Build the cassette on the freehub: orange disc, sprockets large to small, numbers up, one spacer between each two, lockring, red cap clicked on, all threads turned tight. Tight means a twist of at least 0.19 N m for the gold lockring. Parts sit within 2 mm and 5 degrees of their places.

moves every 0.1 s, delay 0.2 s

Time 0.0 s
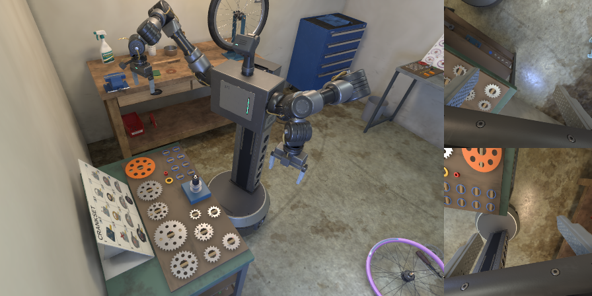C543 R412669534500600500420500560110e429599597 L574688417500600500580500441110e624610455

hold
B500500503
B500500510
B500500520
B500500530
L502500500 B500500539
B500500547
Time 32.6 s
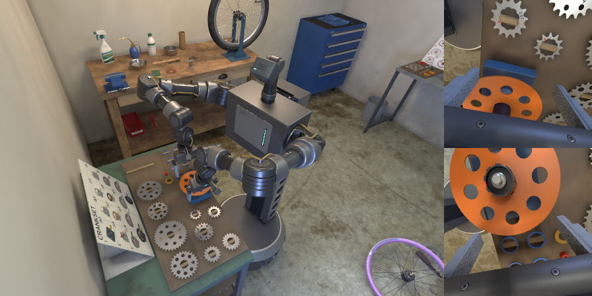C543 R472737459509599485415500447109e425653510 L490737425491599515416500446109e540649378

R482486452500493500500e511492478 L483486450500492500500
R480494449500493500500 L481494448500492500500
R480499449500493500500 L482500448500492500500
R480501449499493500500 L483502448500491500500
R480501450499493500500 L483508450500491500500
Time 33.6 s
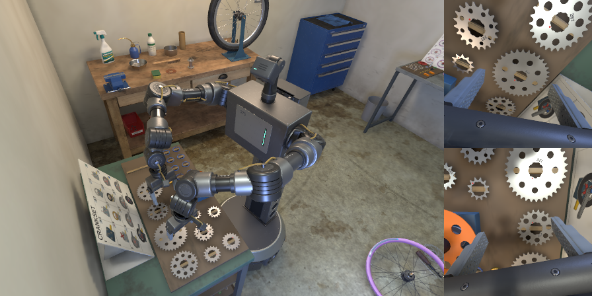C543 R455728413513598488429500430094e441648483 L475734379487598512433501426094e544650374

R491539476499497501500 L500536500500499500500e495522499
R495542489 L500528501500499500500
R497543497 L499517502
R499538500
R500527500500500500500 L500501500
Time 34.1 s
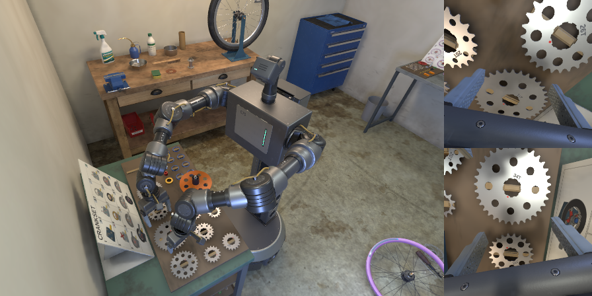C543 R449745397514598488434500425094e454661466 L474755376487598512435501424094e541662374

R500515500 L501500500
hold
R500501500
hold
hold
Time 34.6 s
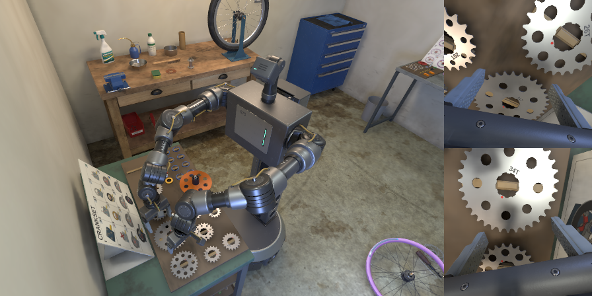C543 R449755397514598488434500425094e455669464 L474756376487598512435500424094e541663374

hold
R501503500 L500503499
R501506501 L500506499
R501511501 L501511500
R500513501 L501513500
R500510500 L500510500
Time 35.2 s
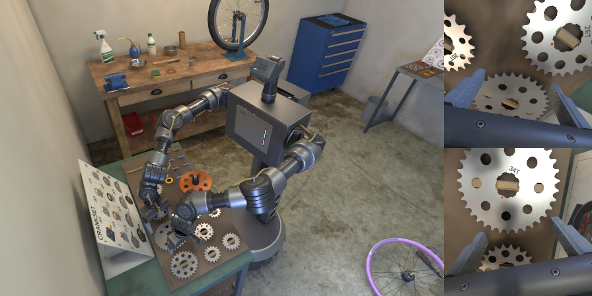C543 R449756397513598488434500425094e455670464 L474756376487598512435500424094e541664374

R500504500
R501501500 L500501501
R502500499 L499500502
R504500497 L496500504
R506500495 L494500505
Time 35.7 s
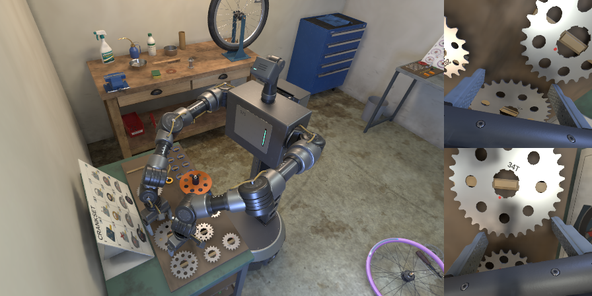C543 R449760397514598488434500425094e455673464 L474760376487598512435500424094e540667374

R505500496 L495500505
R507499495500499500492 L494499506500501501492
R508494496e502492498 L495494506
R512486497499500499500 L498486507
R524472501498503498500 L507471511501505502500
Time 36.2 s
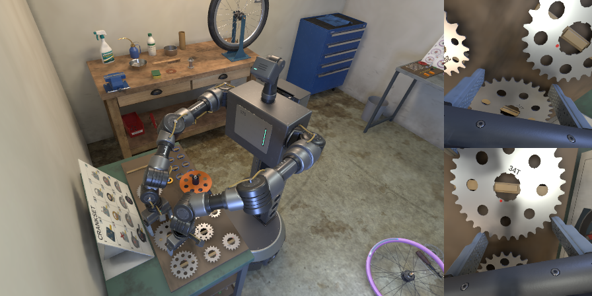C543 R450760396512599489434500425095e457673462 L473761376488599511435500424095e539667375

R536461506498506498500 L517460514501508502500
R545456510498509498500 L525456516502510502500
R551457511498510498500 L530457518502512502500e534465485
R553459511498510498500 L532459518503512502500e534467487
R553460511498510498500 L532461518503512502500e535469489
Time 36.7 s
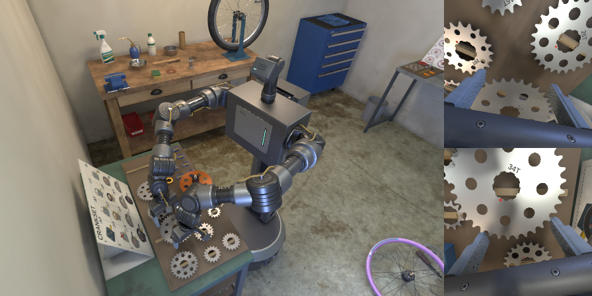C543 R459747401510599489428500431091e451661468 L481747378490599510429500430091e547656370

R554463511497510497500e502478505 L533464519503513502500
R556467511497511497500e508472503 L535468520503513501500
R560477513497512498500e513478497 L538477522503514501500
R563487513497512498500e516488491 L541488523503515501500
R564495512497513498500e520490488 L542496523504516501500
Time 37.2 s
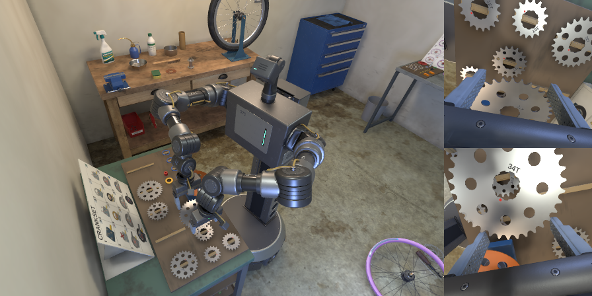C543 R483729409507599487415500447090e451649472 L500729383491599512417499444091e565641365

R563497512497513498500e527486485 L541498523504516500500
R561497511496512498500e531489483 L541499524504516500500
R558497511496511499500 L539499524504515500500
R544498506496508499500 L529499521504511500500
R527498500497505499500 L516499516504508500500
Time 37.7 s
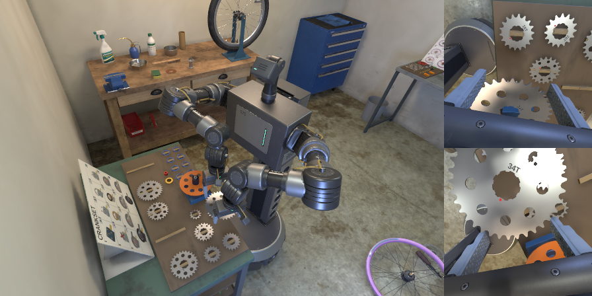C543 R509727419505599487406500466090e463642466 L520727389494599513407499464091e581637361

R513499495 L505500512
hold
R502498492496499499500
hold
hold
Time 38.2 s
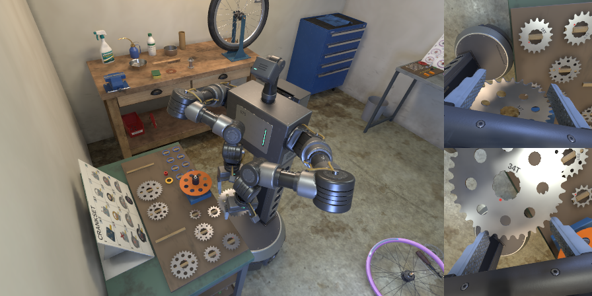C543 R524727424503599486403500478090e470641462 L531727393495599514403499475091e588637360

R503498492 L498499510 B500500497
B500500488
B500500473
B500500459
R500498493 L495499511 B500500448
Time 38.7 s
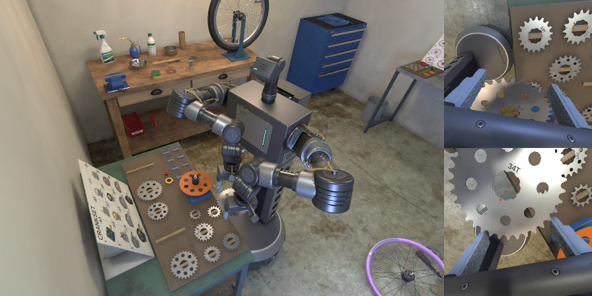C543 R523726424503599486402500479090e470641463 L530726394496599514403499476091e586637359

R500498493 B500500439
B500500433
B500500429
B500500427
L500499511 B500500429
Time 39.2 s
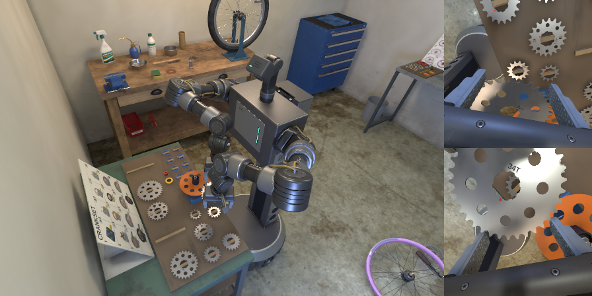C543 R507726436500599486400500499090e463641485 L508726405499599515400499497091e555637359

B500500433
B500500440
B500500451
B500500463
B500500475
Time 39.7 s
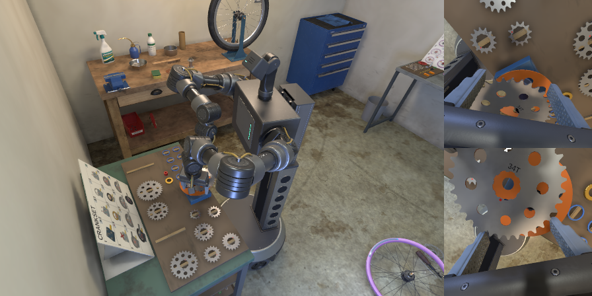C543 R491726455496599486403500525090e461641513 L484726424503599514403499523091e518637368

L504500508 B500500489
R499498490
hold
L504499508
hold
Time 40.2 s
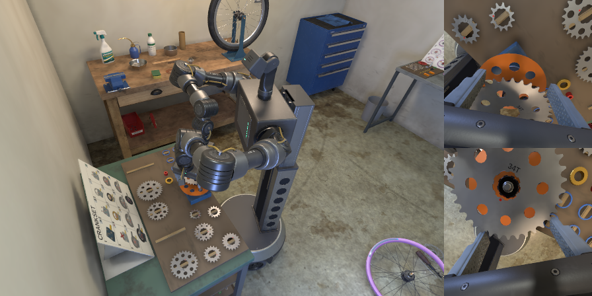C543 R488726461495599486406500533090e463641522 L478726432504599514405499531091e507637373

hold
hold
hold
R497500492 L502501510
R497502492 L502503510
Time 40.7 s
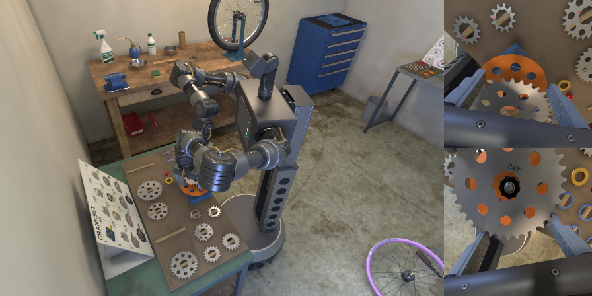C543 R488726461495599486406500533090e463641521 L478726431504599514405499530091e508637372

R497509493 L502510510
R497516492 L502517510
R497517492 L503518510
R498513491 L503514509
hold
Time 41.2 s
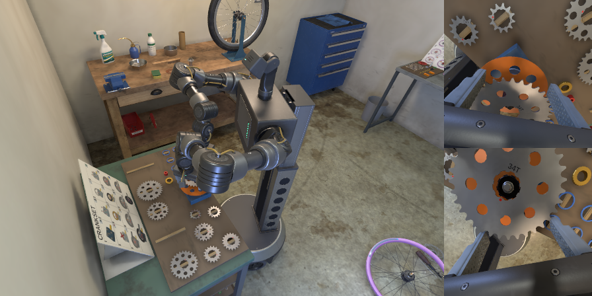C543 R488730461495599486406500533090e462644521 L478730431504599514405499530091e506640372

hold
R498498492 L503499510
hold
hold
R498499491 L503500509503503498500
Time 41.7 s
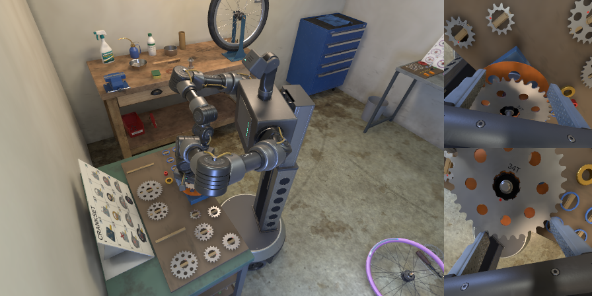C543 R488734461495599486406500533090e461647520 L478734431504599514405499530091e504642372

R499498492496500501500
R500499492 L504500510
hold
R498500492497499502500 L503501509
R498500491 L503501509
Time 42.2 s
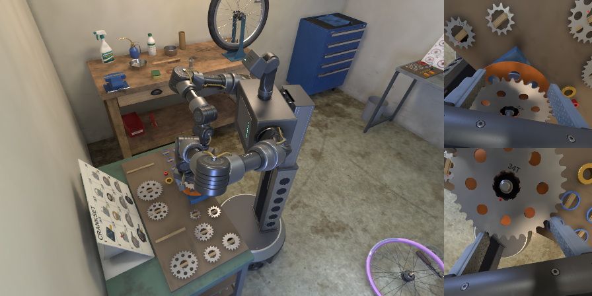C543 R488734461496599486406501534090e461647520 L478734431504599514405500531091e504642373

R498501491 L503502509
R498501491 L503502509
hold
R498499492 L503501510
hold
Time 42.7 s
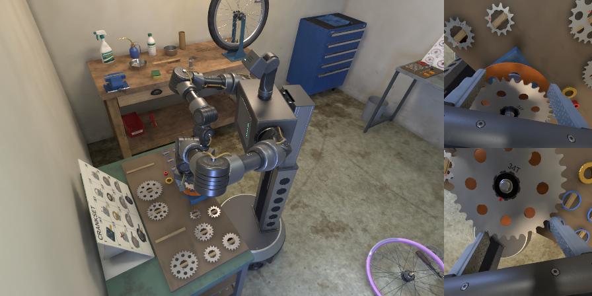C543 R488735461495599487406500534090e461648520 L478735431504599514405500531091e504643373

L503500509
hold
hold
R498499492 L503500509
R498501491 L503502509
R498505491 L503507509
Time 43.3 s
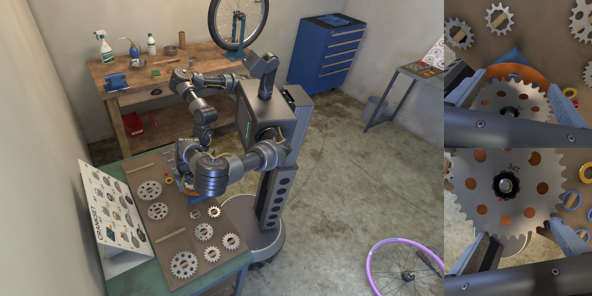C543 R488736461495599487406500534090e461648519 L478736431504599514405500531091e504643373

R498509492 L503510509
R498511492 L503512510
R497510492 L503511510
R498507492 L503508510
R498503492496499502510 L503504509504502499510
